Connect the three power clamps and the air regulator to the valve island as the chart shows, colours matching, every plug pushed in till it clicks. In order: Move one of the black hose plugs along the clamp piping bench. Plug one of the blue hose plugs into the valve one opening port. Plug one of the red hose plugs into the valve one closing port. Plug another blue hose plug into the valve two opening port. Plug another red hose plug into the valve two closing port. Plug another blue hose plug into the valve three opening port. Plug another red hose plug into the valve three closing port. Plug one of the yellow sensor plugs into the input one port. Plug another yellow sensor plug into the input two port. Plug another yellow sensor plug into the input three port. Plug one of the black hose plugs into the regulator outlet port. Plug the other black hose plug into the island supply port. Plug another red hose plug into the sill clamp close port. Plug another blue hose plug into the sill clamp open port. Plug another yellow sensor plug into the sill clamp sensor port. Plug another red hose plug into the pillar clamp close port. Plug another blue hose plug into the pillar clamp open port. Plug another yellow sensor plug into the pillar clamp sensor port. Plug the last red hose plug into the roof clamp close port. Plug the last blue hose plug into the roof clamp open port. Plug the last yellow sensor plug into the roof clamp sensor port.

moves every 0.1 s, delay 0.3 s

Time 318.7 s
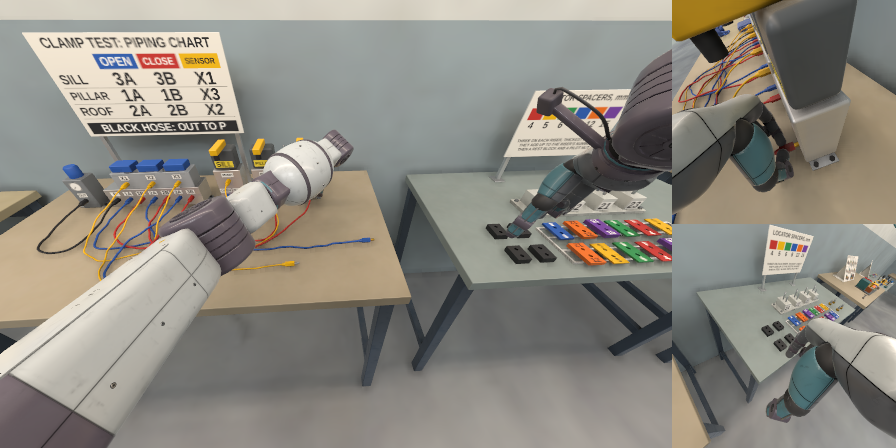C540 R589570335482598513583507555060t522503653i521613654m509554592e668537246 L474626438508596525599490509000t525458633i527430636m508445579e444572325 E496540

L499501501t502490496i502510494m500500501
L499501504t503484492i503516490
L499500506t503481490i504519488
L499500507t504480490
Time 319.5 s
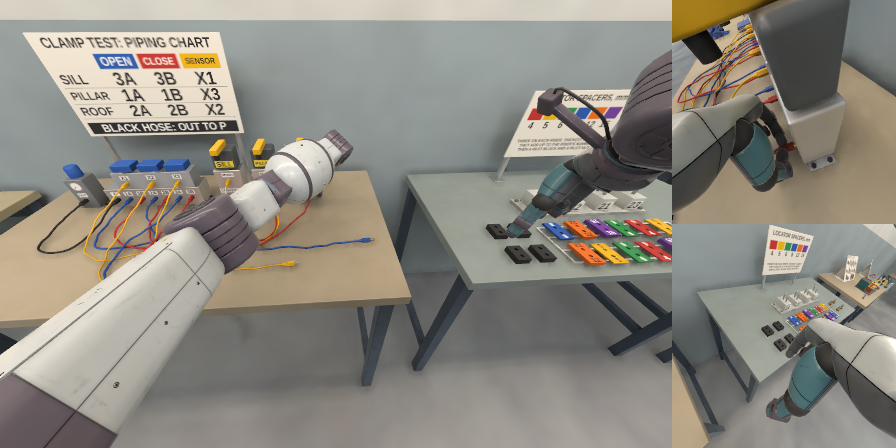C540 R589570335482598513583507555060t522503653i521613654m509554592e668538247 L474626440508597525599490509000t524457633i528430637m508445579e447571326 E496540

L498500507
Lt503481490
hold
hold
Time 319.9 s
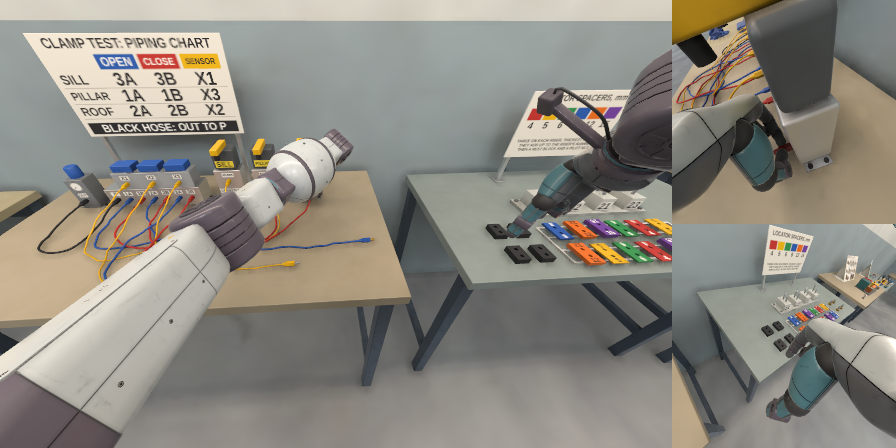C540 R589570335482598513583507555060t522503653i521613654m509554592e668538247 L474626441508596525599490509000t523457633i527430637m509445579e449570326 E496540

hold
hold
Lt503490496i502511494
L499501504t501500500i500501500
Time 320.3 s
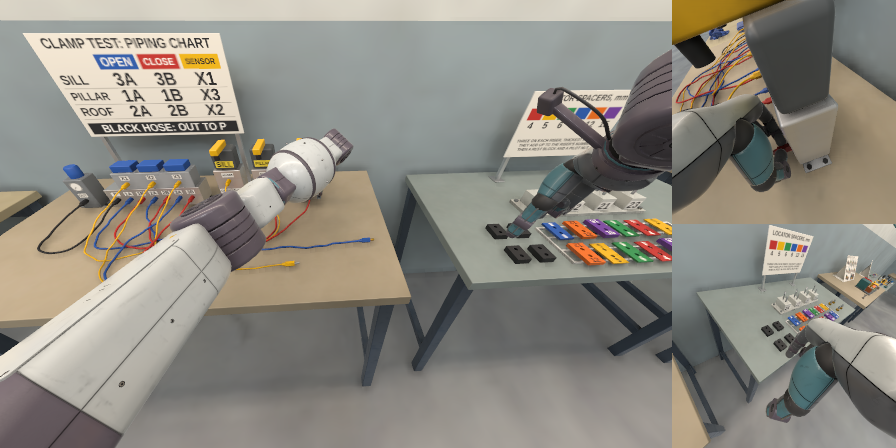C540 R589570335482598513583507555060t522503653i521613654m509554592e668538247 L474626442507596525599490509000t521456633i527430637m509445579e450570326 E496540

L499501503t500501500i500499500
L499501500
L500500492t500501500i500498500
L501497483t500501500e473509496
L501492470t500506500i499495499m500500501e460513494
L501488460499501500500t502508501i499491499m500501507e454516491
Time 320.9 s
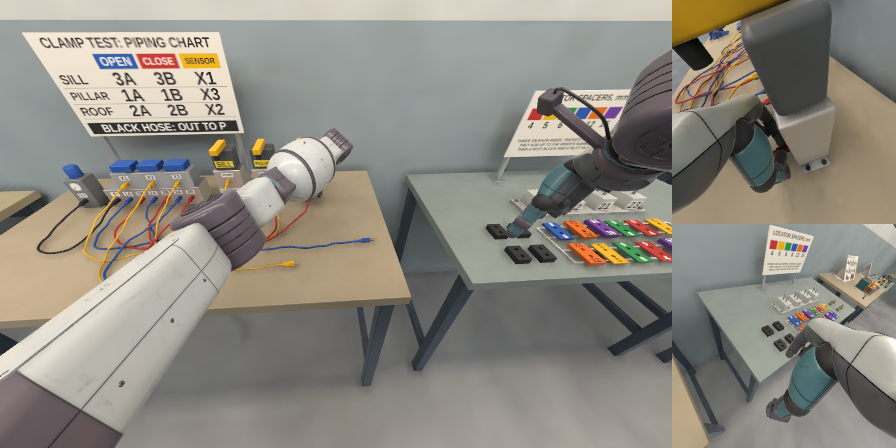C540 R589570335482598513583507555060t522503653i521613654m509554592e668537246 L473626442507596526599490509001t521458633i527429637m509445579e449569326 E496540

L500485457500506500500t502509501i499490498m500502509e451516490
L501483460500511500500t502504500i499494499m500502509e449505490
L503485465500516500500t502501500m500500507e451495491
L506488470500518500500t501498500m500499505e459494491
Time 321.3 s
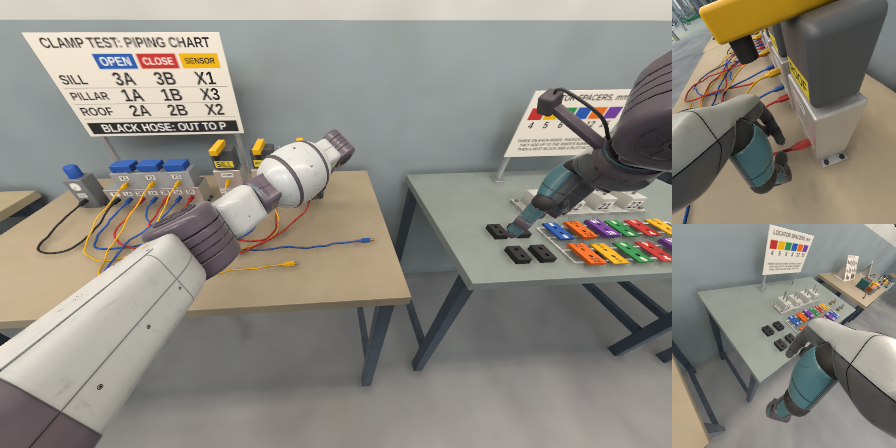C540 R589570335482598513583508556060t522503653i521613654m509554592e668538246 L474623431507596526599490509008t521463633i526424636m509445580e435575324 E496540

L510491475500520500500e467498491
L512495477501520500500e472501491
L513498479501520500500m500500501e475502491
L513497481501520500500e477500491
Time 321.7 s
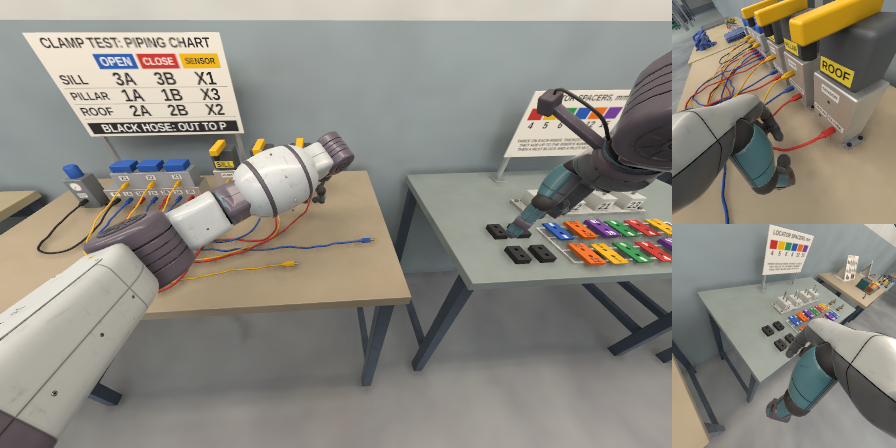C540 R589570335482598513583507556060t522503653i521613654m509554592e668538246 L475617417512596527599491489014t524466633i526418635m508446591e415576320 E496540

L514498482501520500500e478500491
L514499482502520500500e479501491
L514500483502520499500e480501491
L513501484502520499500
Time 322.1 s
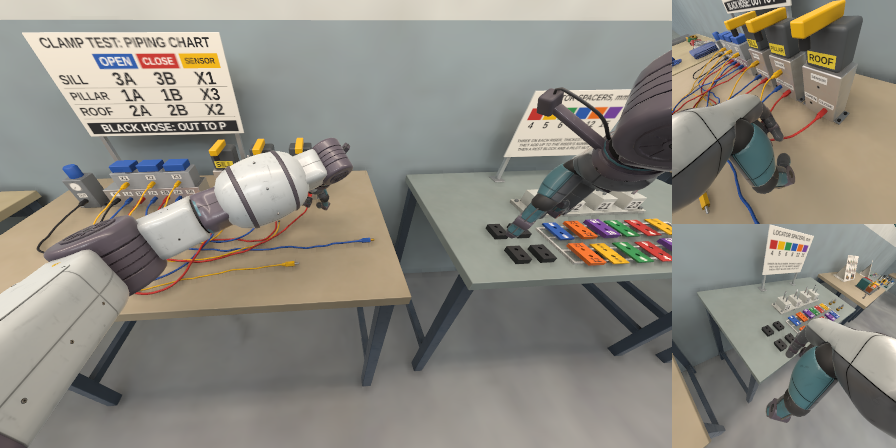C540 R589570335482598513583507555060t522503653i521613654m509554592e668538246 L481615408518595525592493461013t524465634i526418635m508446592e405576316 E496540

L514501484502520500500
L514502484502520500500e485507490
L515502484502520500500e485508489
L515503485502520500500
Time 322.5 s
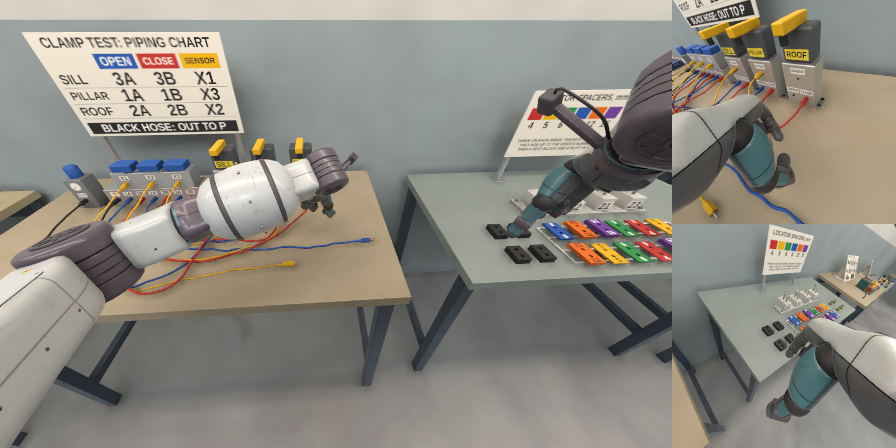C540 R589570335482598513583507555060t522503653i521613654m509554592e668538246 L487614401524595522577495437013t524465633i526418635m508446593e397576313 E496540

L517504486502520499500
L518506487502520499500
L520508488502520499500
L522510490502520500500e495502496
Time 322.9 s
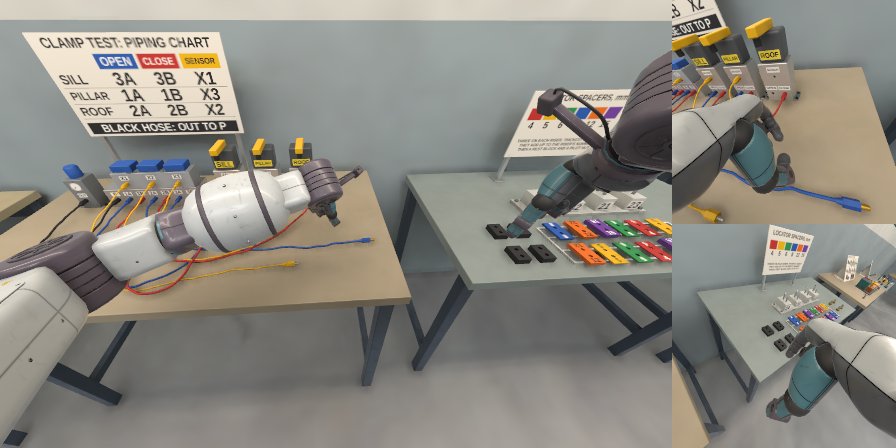C540 R589570335482598513583507555060t522503653i521613654m509554592e668538246 L493615394528594517556498417013t524465633i526418635m508446593e391578309 E496540

L524513493502520500500e499502499
L525514496502519500500e502503500
L523515498501514499500e506506501
L519512501501508499500e508506502
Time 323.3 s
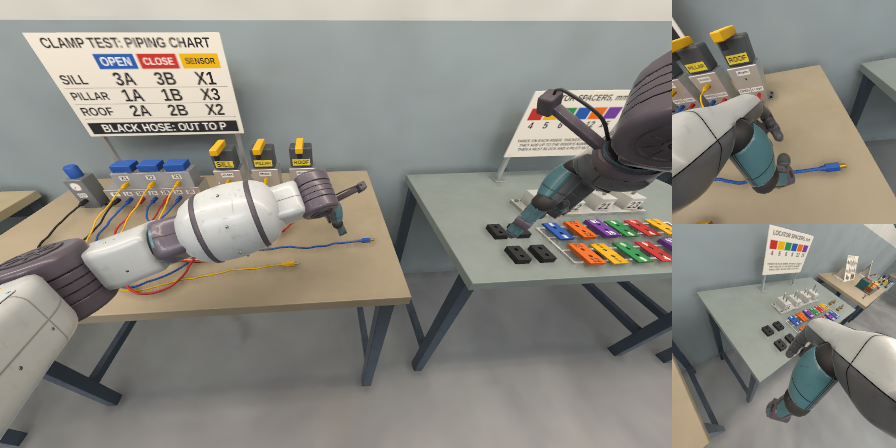C540 R589570335482598513583507555060t522503653i521613654m509554592e668538246 L502619389532594511530501405013t524465633i526418635m508446593e388580307 E496540

L512508500e506505502
L505503500
L500500501500500499500
hold
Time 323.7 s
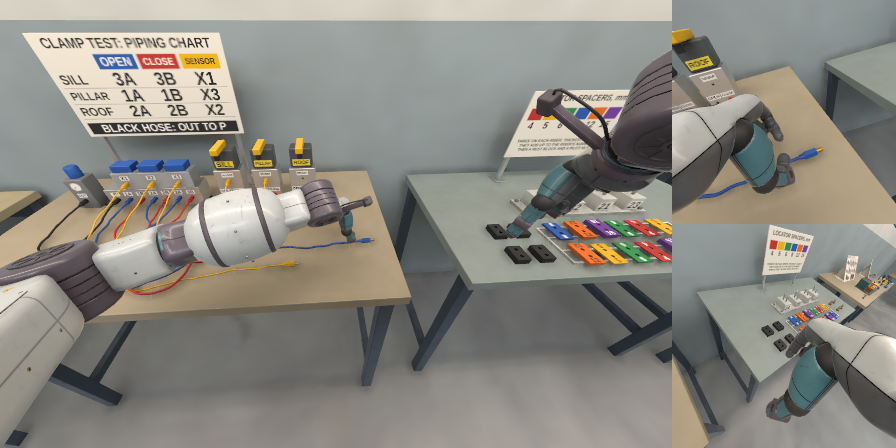C540 R589570335482598513583507555060t522503653i521613654m509554592e668538246 L511624388533594506510503401013t524465633i526418635m508446593e391581308 E496540

L499500500
hold
hold
L508503500500499500500
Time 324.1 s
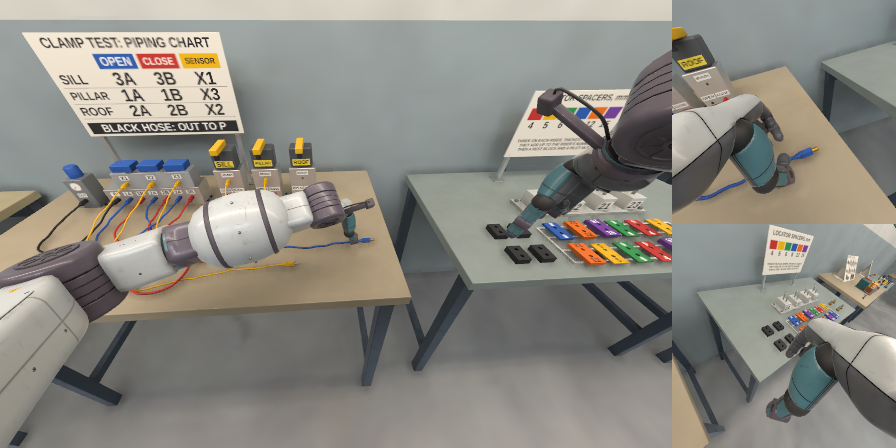C540 R589570335482598513583507555060t522503653i521613654m509554592e668538246 L513625388534594506509503400013t524465633i526418635m508446593e391582308 E496540

L516507500500498500500
L520514499501497500500
L518518499501497501500
L511519499500498501500e512509502
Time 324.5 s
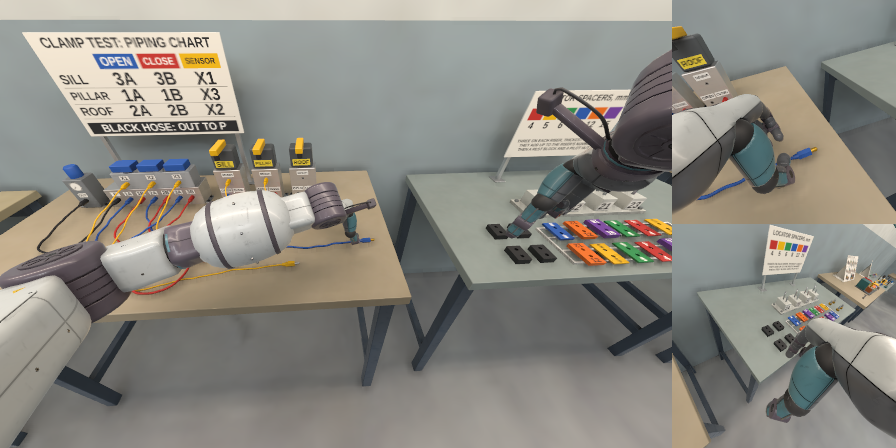C540 R589570335482598513583507555060t522503653i521613654m509554592e668538246 L515625388534594506510503401013t524465633i526418635m508446593e392582308 E496540

L505514500e506505501
L501508500e501503499
Le500502499
L500500500
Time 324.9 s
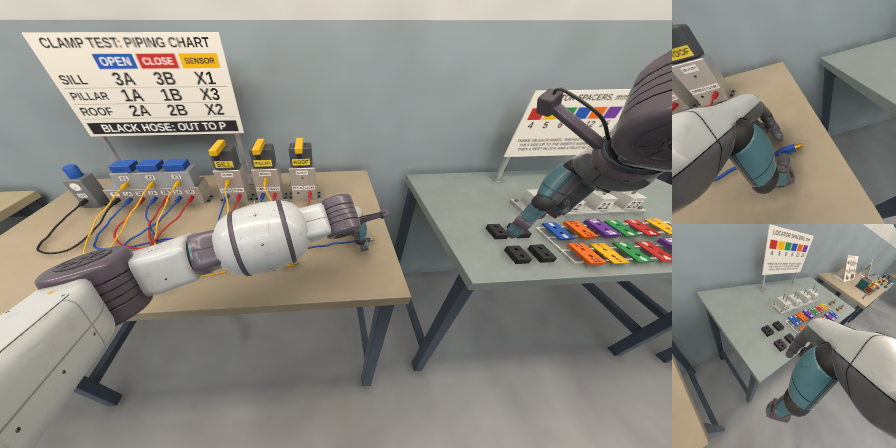C540 R589570335482598513583507555060t522503653i521613654m509554592e668538246 L520632387533594508513503401013t524465633i526418635m508446593e399587310 E496540

hold
hold
hold
L500501500
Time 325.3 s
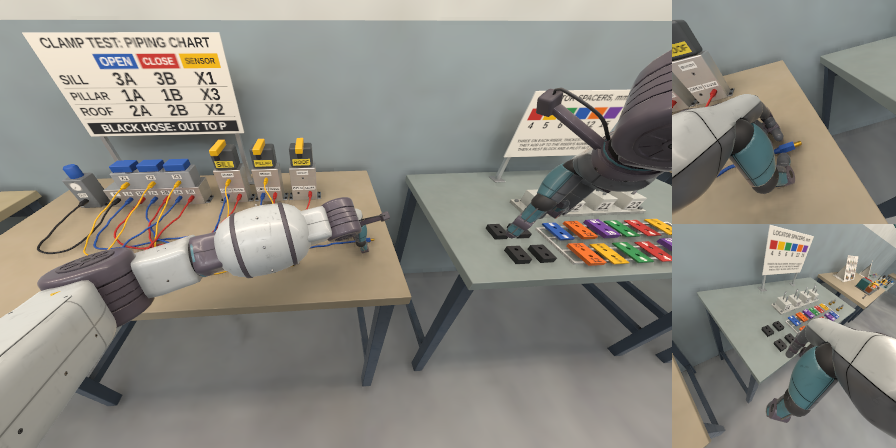C540 R589570335482598513583507555060t522503653i521613654m509554592e668538246 L521634387533594508513504401013t524465633i526418635m508446593e400587310 E496540

L500503500t500501500
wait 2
Lt500501500
hold
Lt500500501i500502500
Lt500496501i501505500
hold
Li501505500
Li500505500
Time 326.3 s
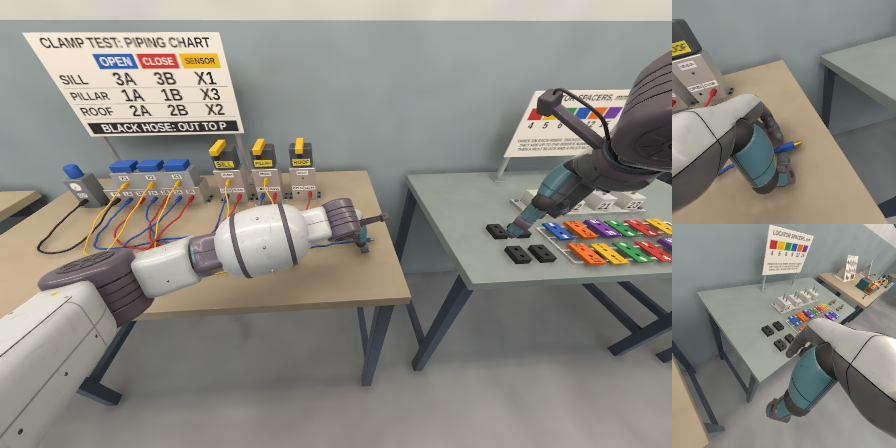C540 R589570335482598513583507555060t522503653i521613654m509554592e668538246 L520634387533594508513503401013t524465632i526418635m508446593e400588309 E496540

Lt499499500i500505500
Lt499498500i500505500
Lt500497500i501505500
Lt500496500i500501500
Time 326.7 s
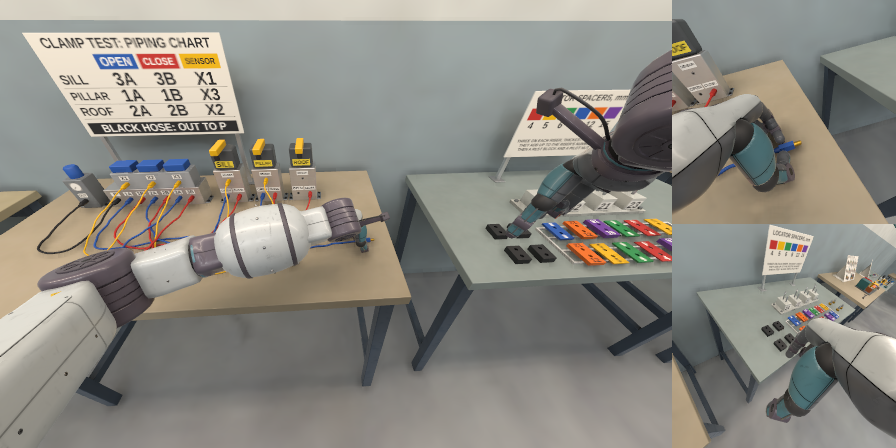C540 R589570335482598513583507555060t522503653i521613654m509554592e668538246 L521634387533594508513503401006t525461633i527424636m508446593e400588310 E496540

Lt500499499i501502498
L500501500500499500500t500498499i501503498m500500497
L499493501t500497499i501505498m500500496
L496484502500498499500i500504499
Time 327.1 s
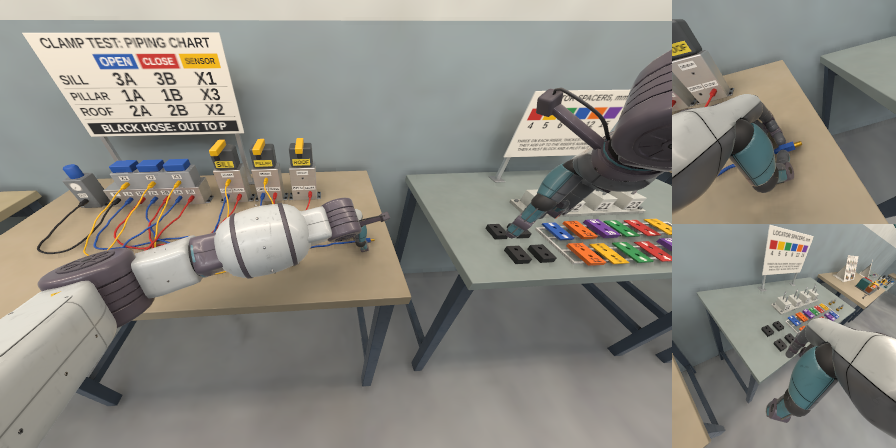C540 R589570335482598513583507555060t522503653i521613654m509554592e668538246 L521634387533594508513503401002t525460633i527429636m509446593e400588310 E496540

L490476506498492497500m500500496e496489503
L483474510495487495500t500496499i500504499m500500496
L477477513493484495500m500500496
L474484513493483495500t500495498i501504498m500500496
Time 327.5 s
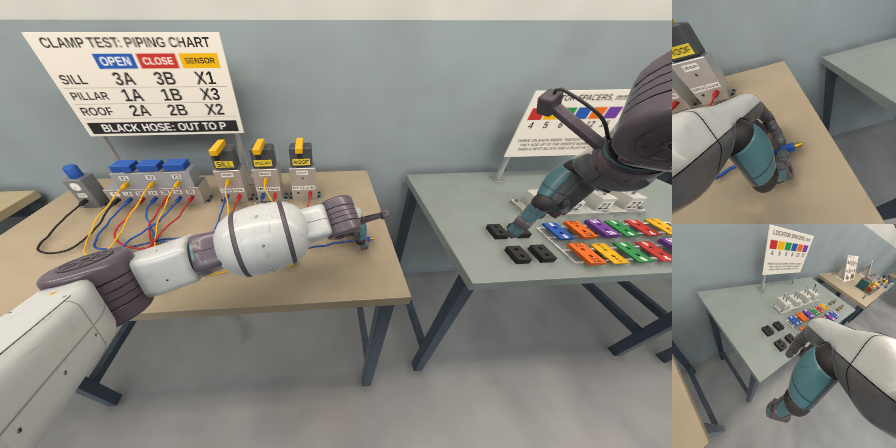C540 R589570335482598513583507555060t522503653i521613654m509554592e668537246 L520631388533594508515503401001t525459633i528430635m509446589e399587309 E496540

L474490513493482495500t500496498m500500496
L475493512494482495500t500495498m500500496e496498499
L476494511494483495500i501505497m500499497
L476495510494483495500t500494498i501506497m500499498
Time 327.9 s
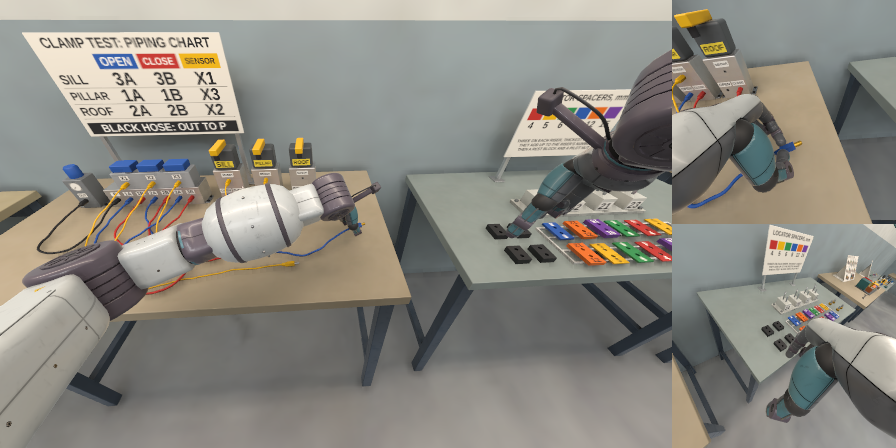C540 R589570335482598513583507555060t522503653i521613654m509554592e668537246 L512622392539592508535494407000t525458633i527430636m509446584e397584310 E496540

L476497509493482495500t500495498i501505497m500499498
L476498509493482495500t500494498i501506497
L476498509494483495500t500493497e497500498
L476499508494483495500i501507496e497499498
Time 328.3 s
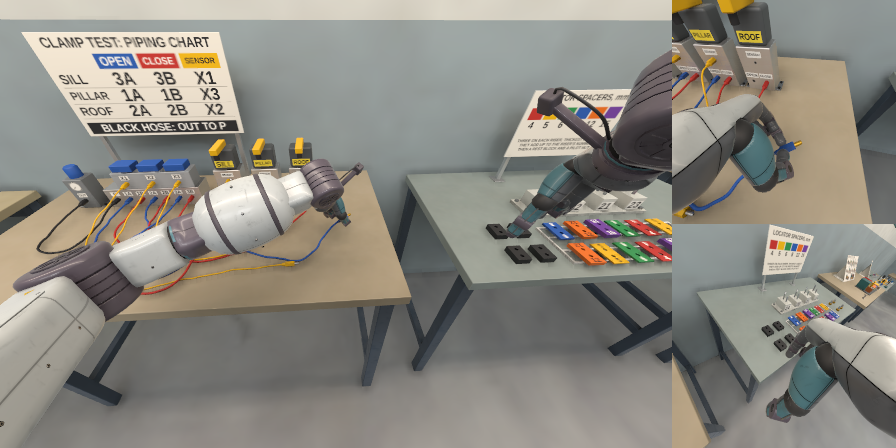C540 R589570335482598513583507555060t522503653i521613654m509554592e668537246 L501619397544589511556482419000t525458633i527430636m509445580e395584309 E496540

L475499508493483495500e497501498
L475500508493483495500t501492497i502509496e498502498
L476501508493483495500e498503498
L476500508494482495500e499502498
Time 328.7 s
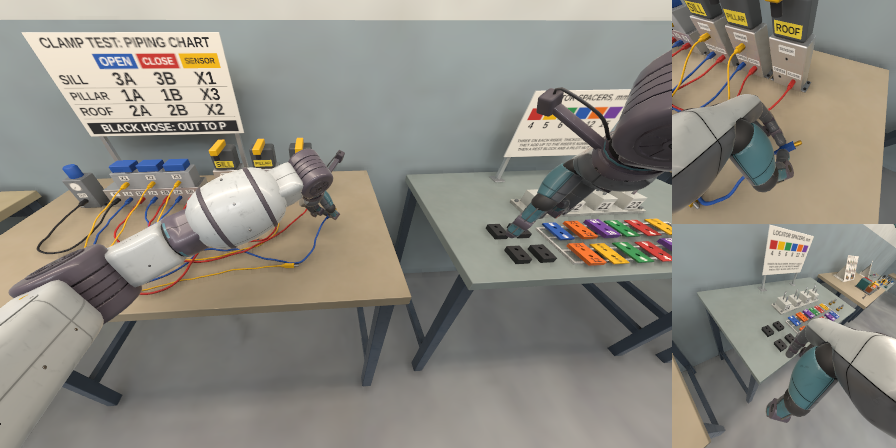C540 R589570335482598513583507555060t522503653i521613654m509554592e668538246 L492618400548586514572470438000t525458633i527430636m509444579e394585308 E496540

L475502508494482495500e499503498
L475502510494483494500e499502499
L475506511493483494500e501502500
L474507514493483495500
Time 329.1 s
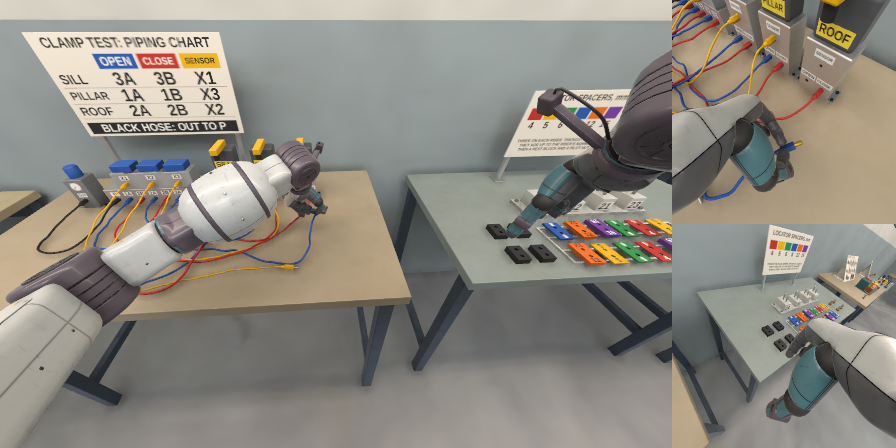C540 R589570335482598513583507555060t522503653i521613654m509554592e668538246 L482618404551584518582458461000t525458633i528431636m509444579e394586307 E496540

L476510518493483495500
L479514523494483495500
L485515529496487497500
L490512532498492499500
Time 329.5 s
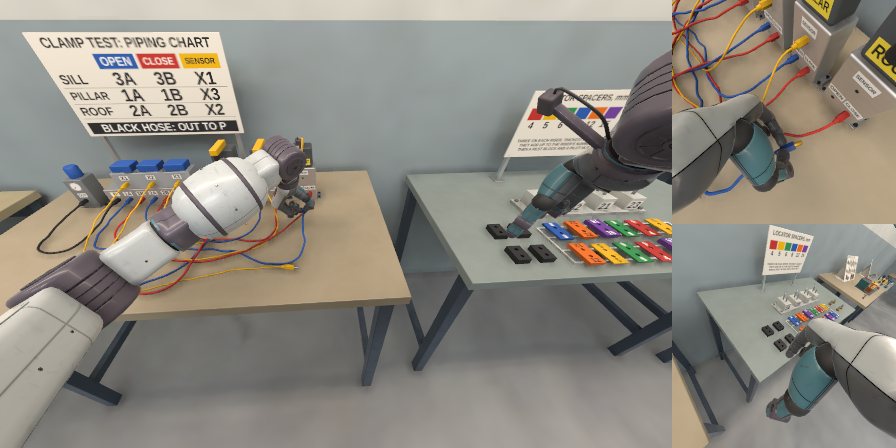C540 R589570335482598513583507555060t522503653i521613654m509554592e668538246 L471620409553581524585448487000t525458633i528431636m509444579e394587307 E496540

L495507529
L498503521500499500500
L499500511e506493505
L500499504
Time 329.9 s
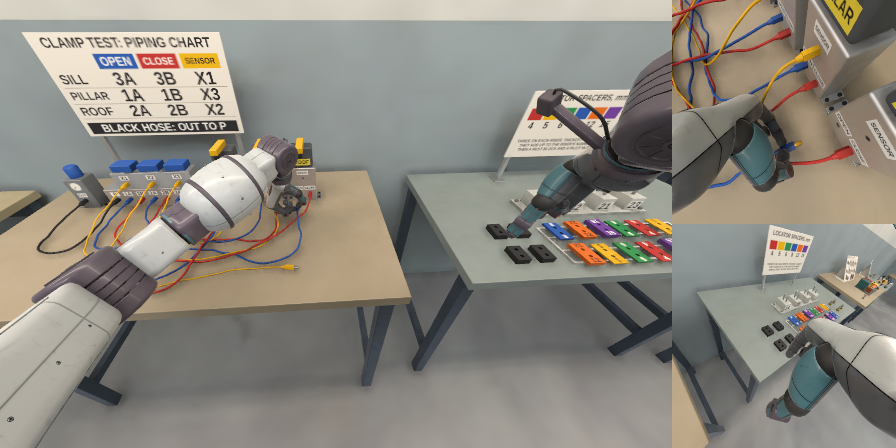C540 R589570335483598513583507555060t522503653i521613654m509554592e668537246 L464626420553580528582443506000t525458633i528431636m509444579e400587310 E496540

Lt500493497i501507496
Lt500495498i500505497
Lm500500501
hold
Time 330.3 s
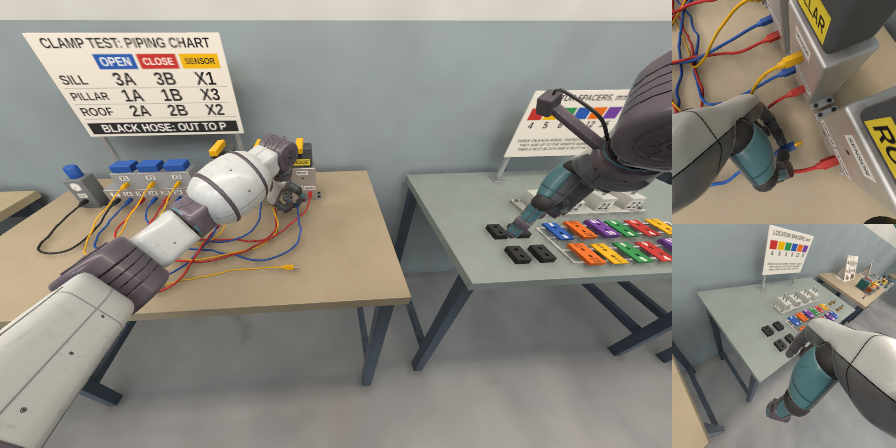C540 R589570335482598513583507555060t522503653i521613654m509554592e668538246 L464627426553580528582443507000t525458633i528431636m509444579e404585313 E496540

hold
L499499506
L498498512498501500500
L499497515
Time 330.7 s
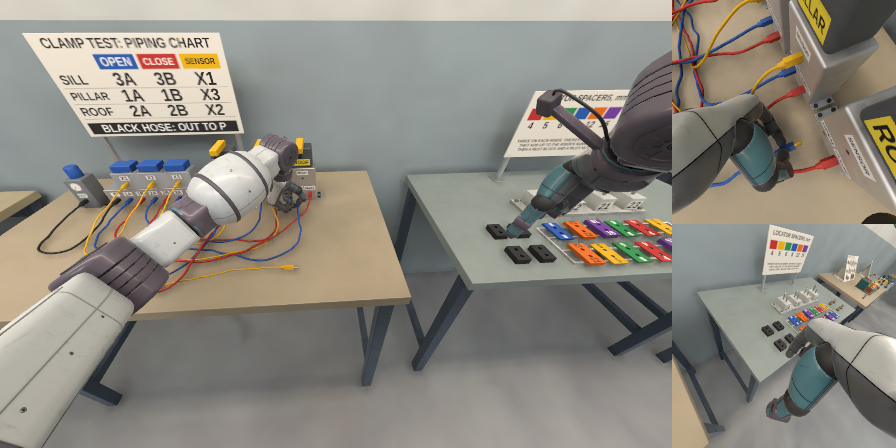C540 R589571335482598513583507555060t522503653i521613654m509554592e668538246 L464627426553580528582443507000t525458633i527431636m509444579e404585313 E496540

L500498514
L499500512i501506497
L499500512i501505497
L499499511m500500501
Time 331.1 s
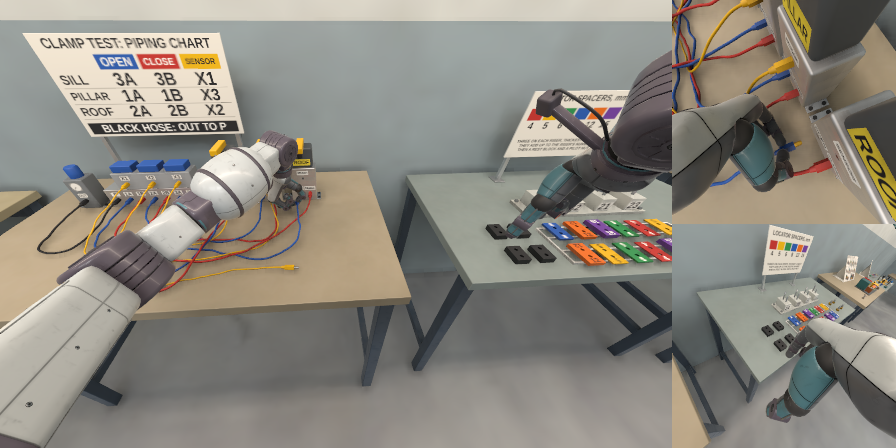C540 R589570335483598513583507555060t522503653i521613654m509554592e668538246 L463626430553580526582443507000t525458633i527431636m509444580e408583315 E496540

L499499511
L499500509
L500500508
L500500506
